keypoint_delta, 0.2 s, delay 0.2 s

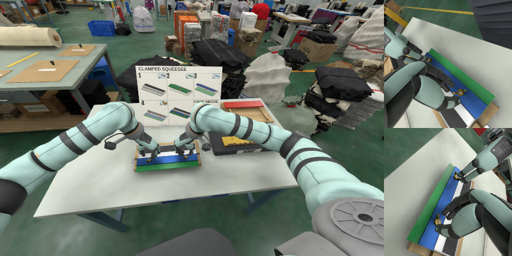R -2 479 304, 23 97 -3, -97 23 10, 19, tips 13 23 104, 17 55 105, 3 55 105. L -151 480 292, -23 97 1, -97 -23 4, 19, tips 13 -23 104, 18 -55 105, 4 -55 105. Base. Camera 564, 3 73 68, 100 -4 0

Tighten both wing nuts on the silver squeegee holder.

R521497488457509562474501490t500501500i500500500m500500500 L478498511549508440526500511t500500500i500499500m500500500 B500500500
